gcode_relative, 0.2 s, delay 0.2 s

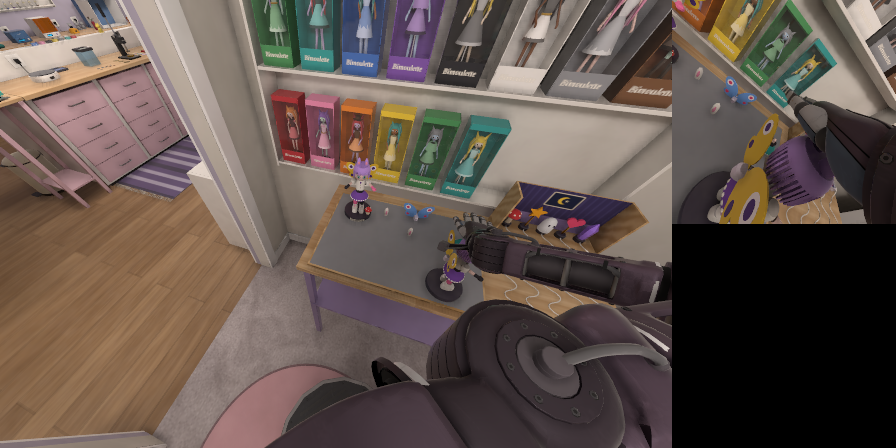R 248 -515 997, 10 -22 -97, 56 -79 24, 25, tips 46 87 63, 22 121 82, 4 129 85, -15 121 82, -34 104 70. Base. Head -31 49. Camera 115 -41 1492, 56 -33 -76, -51 -86 0

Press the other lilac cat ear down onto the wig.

G91 G1 X-1.1 Y-0.4 Z-2.3
